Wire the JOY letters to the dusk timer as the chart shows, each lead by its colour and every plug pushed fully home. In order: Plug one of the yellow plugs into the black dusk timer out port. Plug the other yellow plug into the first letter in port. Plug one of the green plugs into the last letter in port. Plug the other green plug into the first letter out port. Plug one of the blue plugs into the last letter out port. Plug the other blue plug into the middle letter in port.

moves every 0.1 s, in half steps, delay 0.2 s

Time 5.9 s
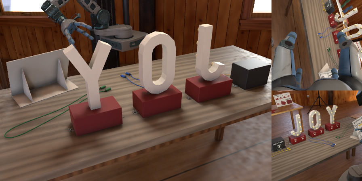C528 R416609619571556457458485411160t500407658i593500658m500593658r407500658e397547693

hold
B502500503
B508500510
B516500521
R505500497 B525501533
B533501543
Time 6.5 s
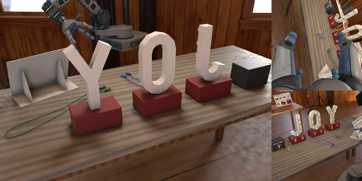C528 R420609617571556458459485410160t500407658i593500658m500593658r407500658e399547691

R505500498 B539502551
B545502558
B551503565
B556504570
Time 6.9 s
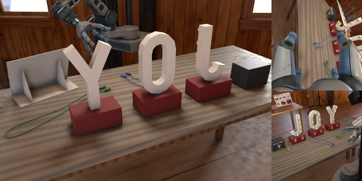C528 R450609603577556469472485405160t500407658i593500658m500593658r407500658e416546676

R503500499 B559504575
B561504576
B562505578
B562505580
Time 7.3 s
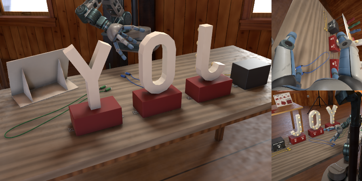C528 R500609589581556486494485401160t500407658i593500658m500593658r407500658e450546654

B561505577
B560504573
B557504569
B552503565
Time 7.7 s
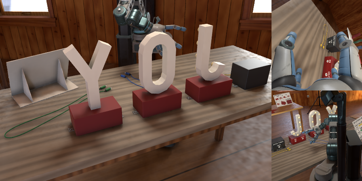C528 R557609587582556506518485403160t500407658i593500658m500593658r407500658e493546638

B546503559
B540503551
B534502542
B526501531
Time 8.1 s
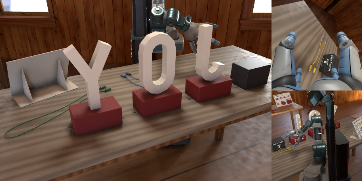C528 R597609595580556520534485407160t500407658i593500658m500593658r407500658e531546633

R496500500 B518501521
B510501513
R496500500
R497498499
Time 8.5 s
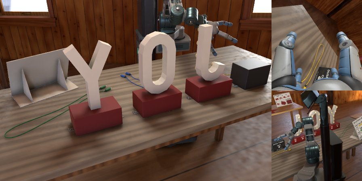C528 R622609603577556529544485411160t500407658i593500658m500593658r407500658e551546634

hold
hold
hold
hold
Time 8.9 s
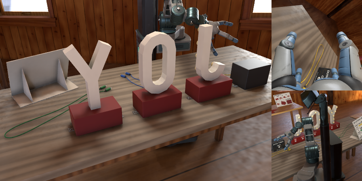C528 R622609603577556529544485411160t500407658i593500658m500593658r407500658e552546634

hold
B500500500 E494501
E474506
E443514
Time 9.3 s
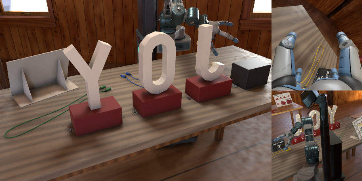C528 R622609603577556529544485412160t500407658i593500658m500593658r407500658e552547634

E410523
E382529
E365533
E361534
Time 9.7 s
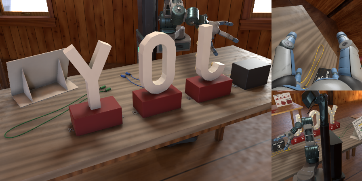C528 R622609603577556529544485412160t500407658i593500658m500593658r407500658e552547634

E370532
E392527
E424519
hold
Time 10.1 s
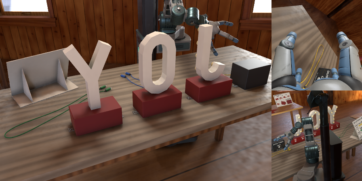C528 R622609603577556529544485412160t500407658i593500658m500593658r407500658e552547634

hold
hold
hold
hold
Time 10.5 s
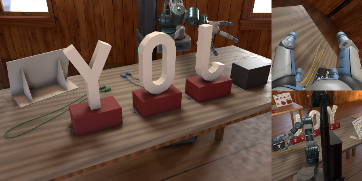C528 R622609603577556529544485412160t500407658i593500658m500593658r407500658e552547634

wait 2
R508502485495510507500t500511500i490500500m500490500r510500500
R515504466492520515500t500512500i488500500m500488500r512500500
R520504450485530520500t500511500i489500500m500489500r511500500
R520506436481540521500t500510499i490500499m500490499r510500499
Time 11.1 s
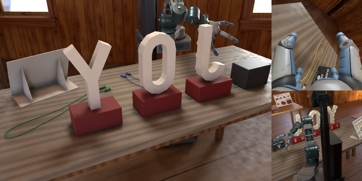C528 R623609600577559524540484410156t500413658i588500658m500588658r412500658e553546635

R519506428472548524500t500511500i490500500m500490500r511500500
R518506422466552525500t500511500i489500500m500489500r511500500
R509508425459548528500t500512500i489500500m500489500r511500500
R502510432457542532500t500511500i489500500m500489500r511500500
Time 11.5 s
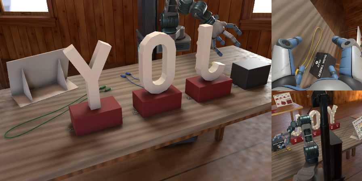C528 R628611586569572492516474405128t500428658i575500658m500575658r426500658e557538645

R494512445458536538500t500511500i489500500m500489500r511500500
R490514456461530545500t500512500i489500500m500489500r511500500
R486518470466524551500t500512500i489500500m500489500r511500500
R483524479473522557500t500512500i488500500m500488500r512500500e573504501
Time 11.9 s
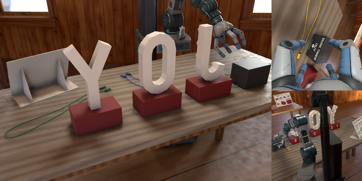C528 R627614571544577454500449414101t500442658i562500658m500562658r439500658e566533657

R479530491481522562500t500512500i488500500m500488500r512500500
R476534498488524567500t500513500i488500500m500488500r512500500
R477538507496524568500t500513500i487500500m500487500r513500500
R476540509500526565500t500513500i487500500m500487500r513500500
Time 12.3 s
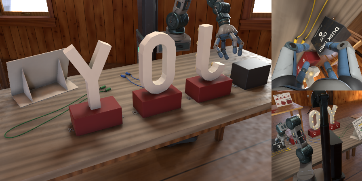C528 R622619567510578438509438422075t500455658i550500658m500550658r451500658e580533658

R482536499500524555500t500506500i487500500m500487500r513500500
R492532489499522544500t500502499i495500499m500495499r505500499
R498524484497516532500t500510496i487500495m500487495r514500495
R500518484497510520500t500502500i495500500m500495500r505500500
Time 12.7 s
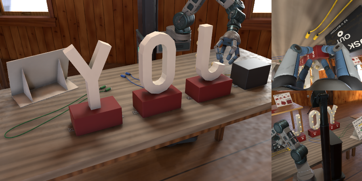C528 R617626568467572439523444421045t500471658i534500658m500534658r466500658e605541651

R499508492497506510500t500506498i488500496m500488496r512500496
R500504498t500513494i478500490m500478490r522500490
Rt500498501i502500501m500502501r497500501
R500500500
